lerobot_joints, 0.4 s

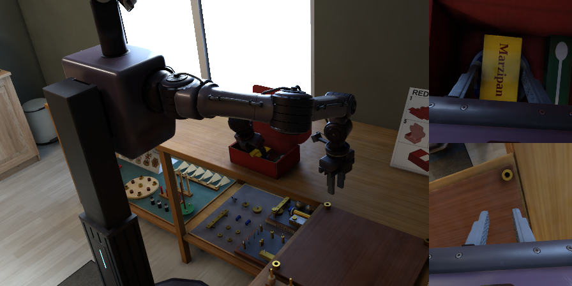R joints 92 80 -112 89 -69 1 19, 412 -495 911, 0 1 -100, 99 -17 0, 35. L joints 64 1 -98 59 -51 -40 138, 569 -56 815, 45 0 -89, 1 -100 0, 66. Torso joints 798. Base. Camera -564 -1009 1723, 60 63 -49, 67 -73 -12
{"right_j1.pos": 91.6, "right_j2.pos": 79.8, "right_j3.pos": -112.2, "right_j4.pos": 89.4, "right_j5.pos": -69.3, "right_j6.pos": 0.8, "right_j7.pos": 19.3, "right_grip.pos": 32, "left_j1.pos": 64.3, "left_j2.pos": 0.6, "left_j3.pos": -97.7, "left_j4.pos": 59.0, "left_j5.pos": -50.8, "left_j6.pos": -39.6, "left_j7.pos": 138.2, "left_grip.pos": 60, "t1.pos": 797.9, "forward.pos": 0.0, "left.pos": 0.0, "turn_left.pos": 0.0}

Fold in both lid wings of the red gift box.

{"right_j1.pos": 91.1, "right_j2.pos": 69.2, "right_j3.pos": -108.3, "right_j4.pos": 78.1, "right_j5.pos": -71.6, "right_j6.pos": 14.5, "right_j7.pos": 17.0, "right_grip.pos": 32, "left_j1.pos": 68.0, "left_j2.pos": 3.9, "left_j3.pos": -91.3, "left_j4.pos": 67.0, "left_j5.pos": -61.6, "left_j6.pos": -41.5, "left_j7.pos": 141.5, "left_grip.pos": 60, "t1.pos": 798.1, "forward.pos": -0.1, "left.pos": -0.2, "turn_left.pos": 0.0}
